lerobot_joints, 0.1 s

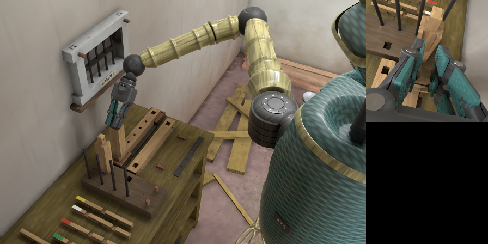R joints 84 126 78 113 -51 -47 112, 365 -713 240, 59 37 -72, 53 -85 0, 18. Torso joints 781. Base. Camera 692 265 1214, -40 -60 -69, -86 52 4
{"j1.pos": 83.9, "j2.pos": 126.2, "j3.pos": 77.6, "j4.pos": 113.1, "j5.pos": -50.9, "j6.pos": -47.0, "j7.pos": 112.2, "grip.pos": 16, "t1.pos": 781.1, "forward.pos": 0.0, "left.pos": 0.0, "turn_left.pos": 0.0}

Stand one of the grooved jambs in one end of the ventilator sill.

{"j1.pos": 84.0, "j2.pos": 126.0, "j3.pos": 77.0, "j4.pos": 113.0, "j5.pos": -50.8, "j6.pos": -46.8, "j7.pos": 112.1, "grip.pos": 0, "t1.pos": 780.3, "forward.pos": 0.0, "left.pos": -0.1, "turn_left.pos": 0.0}
